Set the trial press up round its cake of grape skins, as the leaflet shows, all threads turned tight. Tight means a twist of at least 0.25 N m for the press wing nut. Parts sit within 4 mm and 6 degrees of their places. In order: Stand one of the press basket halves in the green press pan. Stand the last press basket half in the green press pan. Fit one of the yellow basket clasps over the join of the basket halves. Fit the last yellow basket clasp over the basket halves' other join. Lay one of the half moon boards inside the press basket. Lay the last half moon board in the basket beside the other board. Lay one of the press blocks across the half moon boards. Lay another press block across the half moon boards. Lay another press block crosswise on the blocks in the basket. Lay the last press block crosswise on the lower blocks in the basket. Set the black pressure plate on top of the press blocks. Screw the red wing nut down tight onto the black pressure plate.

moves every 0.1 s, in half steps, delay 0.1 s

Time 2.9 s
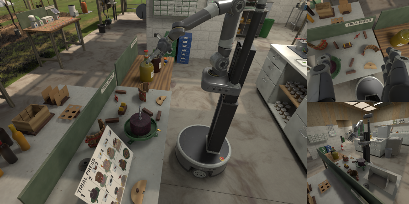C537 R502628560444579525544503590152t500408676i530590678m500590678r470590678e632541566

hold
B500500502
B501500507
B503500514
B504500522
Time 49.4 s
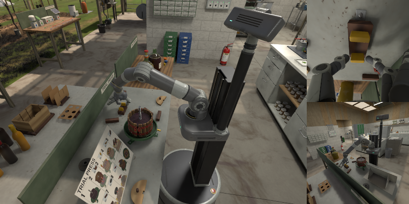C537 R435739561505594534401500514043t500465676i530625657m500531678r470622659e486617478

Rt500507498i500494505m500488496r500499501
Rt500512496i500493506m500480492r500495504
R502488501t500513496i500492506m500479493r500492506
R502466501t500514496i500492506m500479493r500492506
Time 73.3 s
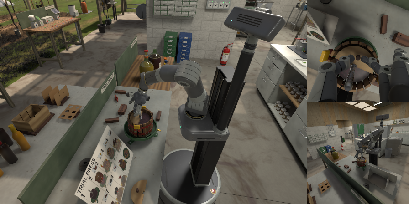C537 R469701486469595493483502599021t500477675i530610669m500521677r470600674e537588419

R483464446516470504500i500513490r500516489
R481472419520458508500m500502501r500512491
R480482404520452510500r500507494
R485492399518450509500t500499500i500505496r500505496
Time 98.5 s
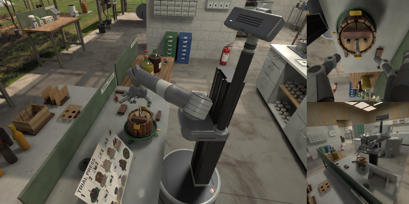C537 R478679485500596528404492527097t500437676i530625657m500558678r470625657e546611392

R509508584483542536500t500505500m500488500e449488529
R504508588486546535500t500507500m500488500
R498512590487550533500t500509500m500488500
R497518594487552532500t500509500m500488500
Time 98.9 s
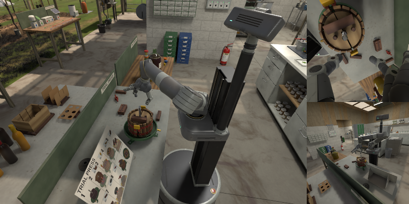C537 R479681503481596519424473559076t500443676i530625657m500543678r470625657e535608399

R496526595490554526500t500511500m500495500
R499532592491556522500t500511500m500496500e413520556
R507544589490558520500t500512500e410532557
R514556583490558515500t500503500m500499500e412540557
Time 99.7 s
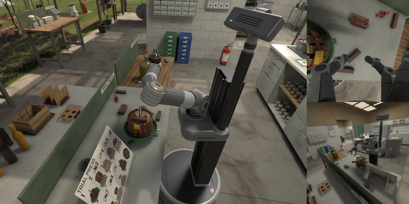C537 R484702539472593524506477597047t500461676i530625656m500531678r470623658e499618424

R536594517481558503500t500502499i500499501m500497499r500500501
R536592506480558503500t500504499i500497503m500491498r500495505e456568530
R535588494480556501500t500501500i500501499m500501500r500499500e465568523
R529584486480552501500i500501499m500504501r500501499e473560519
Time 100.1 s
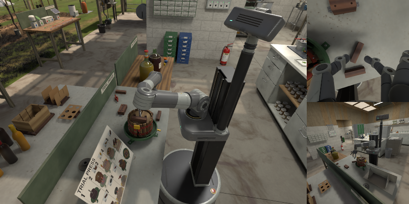C537 R492723542481596520548492587039t500465675i530623659m500527677r470623659e487632433

R523564486484540502500r500503497e481544516
R515542489488526502500r500505496
R507520494496512500500
Rr500502498
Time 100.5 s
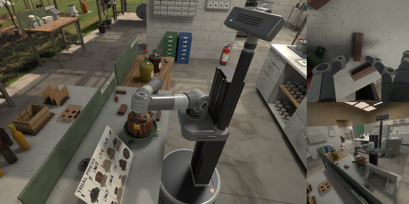C537 R496735540484598514570501571045t500465676i530624657m500532678r470624658e483642437

R500500500500500500500
R500500500
R500502500
R497514501500502500500
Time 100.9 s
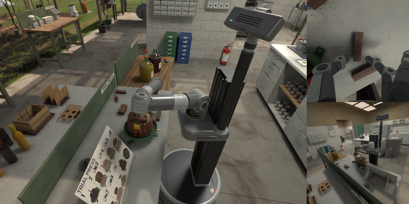C537 R496736540485598514570501571045t500465676i530624657m500533678r470625657e483643437

R496528505501504498500
R493536506501504498500
R493538506500504500500
R496534505
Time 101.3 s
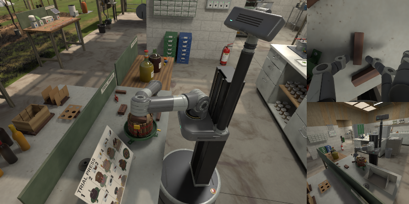C537 R495742540486598515572500569045t500465676i530624657m500533678r470625657e482648437

R498526506
R497514501500500500500
R500504500
hold
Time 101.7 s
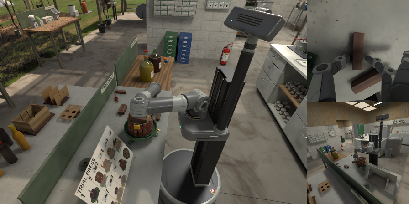C537 R495747541486598515573500569045t500465676i530624657m500533678r470625657e481652439

hold
Rt500508500m500492500
Rt500511500m500489500
Rt500511500m500489500
Rt500506499i500499501m500492498r500498502
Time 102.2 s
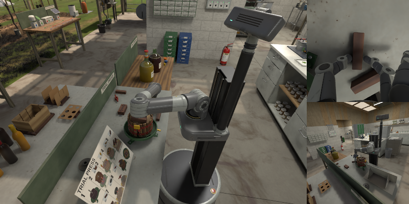C537 R495747541486598515573500569030t500472676i530624657m500525678r470625657e481652439

Rt500512496i500495504m500481493r500494505
Rt500520492i500493506m500469486r500493506
R500488500i500492506r500492506
R500468500t500520493i500492506m500470487r500492506
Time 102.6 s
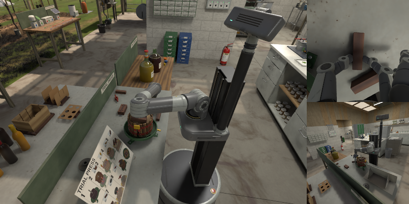C537 R495746541486598515573500569024t500475675i530619662m500522677r470619662e481652439

R499442497500494500500t500519493i500492506m500471487r500492506e509456493
R497418490500484500500i500492505m500472488r500492505e518434488
R496404483500478500500t500518493i500492505r500492505e526418483
R494400476498478499500i500492505r500492505e534416475
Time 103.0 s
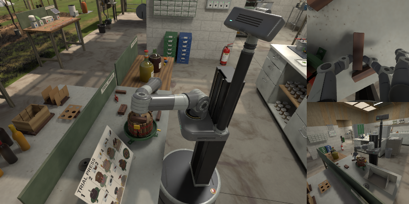C537 R494732540484598514567500574024t500475675i530609669m500522677r470608669e483642437

R490404470498478499500t500518494i500492505m500473489r500492505
R487406462500476500500i500493504r500493504
R487408456500476500500
R486412449498476499500
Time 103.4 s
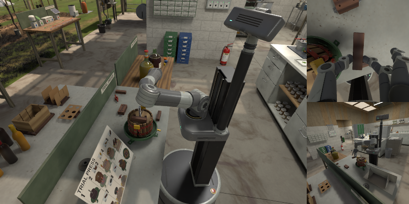C537 R492711532482598511553500585024t500475675i530600674m500522678r470600675e492625430

R483420441498476499500t500517494i500498501m500474489r500498500
R480428432498476499500t500516494e567468436
R478442420501478498500r500498501e569486431
R476462410500478500500i500499500m500475490r500498501e575494427
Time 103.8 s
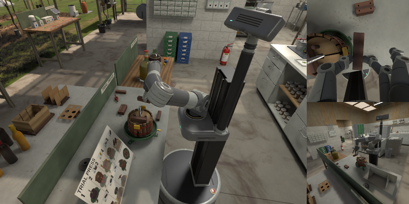C537 R489694518481598508538500593024t500475675i530598675m500522678r470597675e507614417

R480488406498476499500e571506431
R485514408498476499500i500498500
R489524420498480499500
R496522440498486499500
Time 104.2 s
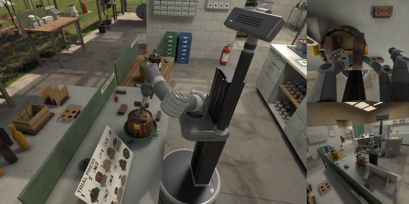C537 R485693498480598505521499598024t500475675i530596676m500522678r470595676e523616401

R498512467498492499500
R501504487
hold
hold
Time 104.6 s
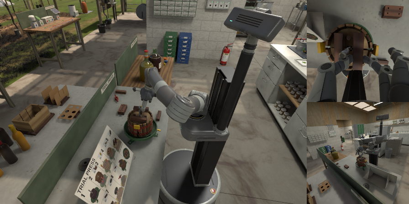C537 R485695492480598504517500599024t500475675i530595676m500522678r470595676e529618396

R499500502
R499510502499500502500
R500528500500500504500
R500540500500500504500
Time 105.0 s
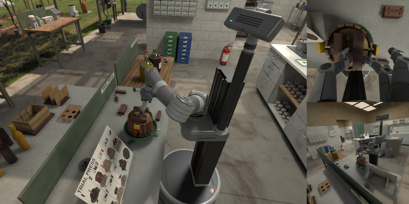C537 R485697492479598503516500599024t500475675i530595676m500522678r470595676e528618396

R500540500
R500530500501500503500
R500514500
hold
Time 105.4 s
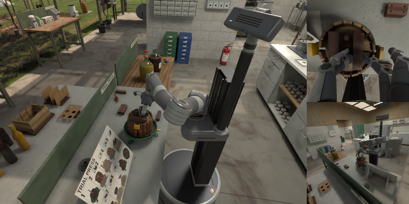C537 R484704492477597504516500599024t500475675i530595676m500522678r470595676e526622395

hold
R500500500t500512496i500499501m500481493
Rt500504499i500499500m500493498
Rt500499500i500500499m500501500
R500496500t500498500i500501500m500502500
R500478500t500497500i500501500m500503500
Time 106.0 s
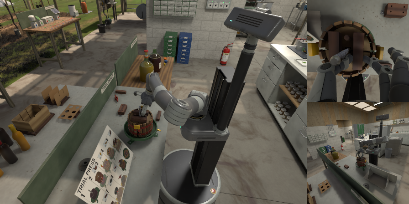C537 R485704492477597504516500599027t500474676i530594676m500524678r470595676e526622395

R501460503t500497500
R500458511m500502500
R496466526501500503500i500514493m500502500r500514492
R492480557503500508500t500499500i500517491m500502500r500520489
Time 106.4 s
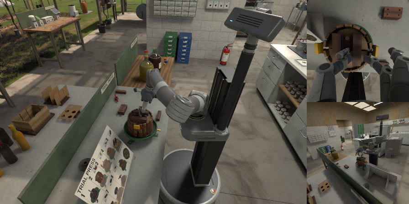C537 R484696494477597504516500599033t500471676i530596676m500527678r470596676e528618396

R490492584507500509500t500499500i500516490r500520488e442480552
R486502600511500511500i500515489r500515489e430490560
R482508603514502512500i500513490r500510492
R480514604517504511500r500507494
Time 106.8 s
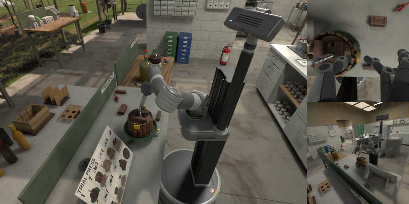C537 R481695512470595509517496599035t500470676i530618663m500528678r470619662e517614407

R478518603518504509500
R474524602517502507500i500502498
R472526601517502505500e434536562
R470528600516504502500e436544563
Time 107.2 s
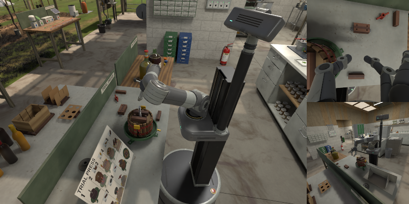C537 R476699535464591520519486597035t500470676i530624658m500528678r470624657e502615423

R469532598514504502500e441544567
R468534597510502502500e445544573
R463536597508502501500
R461538596508502501500
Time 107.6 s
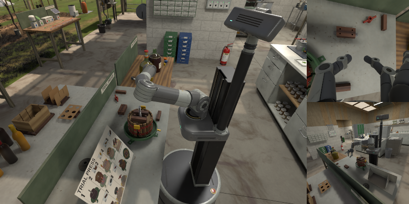C537 R469706557464589528521478595035t500470676i530624657m500528678r470624657e489623439

R461540592506502500500
R459542591e466552579
R455544590e472552581
R453548589499500504500e479548591
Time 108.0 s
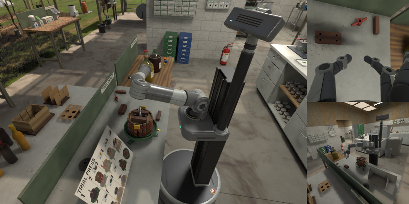C537 R460715578465589531521475595035t500470676i530624657m500528678r470624657e480633457

R452548586495498507500e486544598
R450548586491498507500e496538606
R449548585489498506500e504542614
R449546585486496507500e514540620
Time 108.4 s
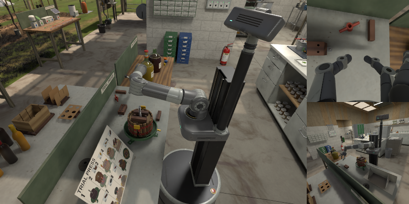C537 R449725597462589525521482596035t500470676i530624657m500528678r470624657e477642480

R447546582485496511500e525542626
R450538577485496511500e533544621
R455532570485496511500e542544614
R461524560487496510500e547538599
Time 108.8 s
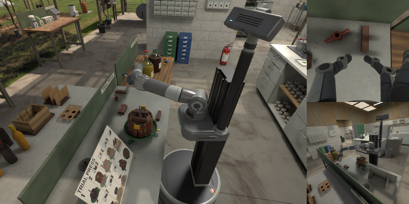C537 R438734614457589513518495598035t500470676i530624657m500528678r470624657e482652507

R471516546493498506500e538534576
R478508528
R487504510
hold
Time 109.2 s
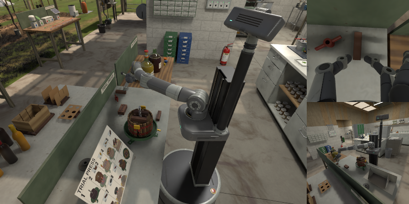C537 R432737623454589508517500599035t500470676i530624657m500528678r470624657e491659524

hold
R499500497499500502500
hold
hold
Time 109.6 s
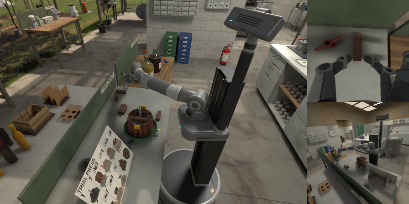C537 R432737623453588508517500599035t500470676i530624657m500528678r470624657e491659524

R497508501t500495500m500505500
R491516501
R488524502501502498500
R487528501
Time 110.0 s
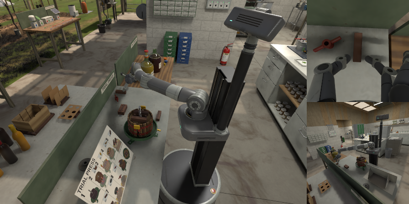C537 R431739623453588508517500599043t500466676i530624657m500532678r470624657e491660525

R485528500
R487526501
R488520502
R493516501
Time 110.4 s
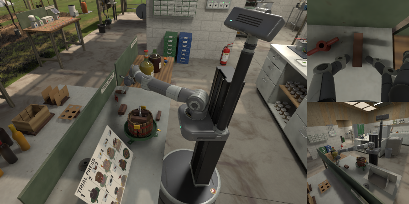C537 R428745624454588508518500598045t500465676i530624657m500533678r470624657e492664527

hold
hold
R498498499
hold
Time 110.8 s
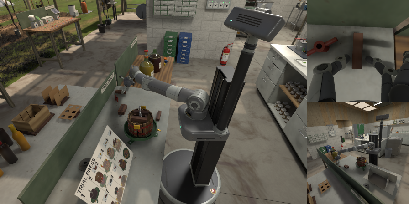C537 R427747624454588508518500598045t500465676i530624657m500533678r470624657e493666528

Rt500504500m500496500
Rt500512500m500488500
Rt500512500m500488500
Rt500506499i500498502m500491498r500498501
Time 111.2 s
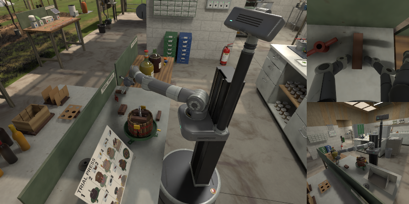C537 R427747624454588508518500598032t500471676i530624657m500526678r470624657e493666528

Rt500513495i500494505m500480492r500493505
Rt500517494i500493506m500474489r500492506
R501496498t500518493i500492506m500474489r500492506
R504482495t500519493i500492506m500472488r500492506
